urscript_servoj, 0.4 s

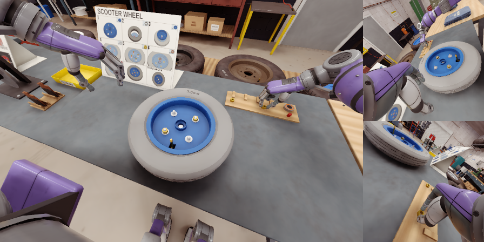R joints 113 30 -90 38 128 -76 -88, 638 -200 24, 1 4 -100, 4 100 4, 5, tips 15 31 125, 16 59 125, 7 44 73, -10 40 65. L joints 149 99 -96 125 112 -75 -22, 373 317 197, 0 0 -100, -64 76 0, 60, tips 15 -9 124, 21 -85 125, 4 -84 125, -12 -85 122. Torso joints 342. Base. Head 19 55. Camera 178 24 411, 55 19 -81, 33 -94 0
servoj([1.9773, 0.5275, -1.5733, 0.6707, 2.2425, -1.3258, -1.5274]) # right
rq_move(241) # right
set_thumb([0.015, 0.031, 0.125]) # right
set_index([0.016, 0.059, 0.125]) # right
set_middle([0.007, 0.044, 0.073]) # right
set_ring([-0.010, 0.040, 0.065]) # right
servoj([2.5951, 1.7298, -1.6674, 2.1780, 1.9632, -1.3028, -0.3844]) # left
rq_move(95) # left
set_thumb([0.015, -0.009, 0.124]) # left
set_index([0.021, -0.085, 0.125]) # left
set_middle([0.004, -0.084, 0.125]) # left
set_ring([-0.012, -0.085, 0.122]) # left
set_torso([0.342])
set_base([0.000, 0.000, 0.0000])
set_head([0.3334, 0.9515])

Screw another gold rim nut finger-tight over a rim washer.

servoj([1.9921, 0.5412, -1.5668, 0.6974, 2.2373, -1.3332, -1.5061]) # right
rq_move(255) # right
set_thumb([0.016, 0.045, 0.121]) # right
set_index([0.018, 0.048, 0.121]) # right
set_middle([0.007, 0.044, 0.068]) # right
set_ring([-0.010, 0.040, 0.061]) # right
set_ring([-0.012, -0.084, 0.122]) # left
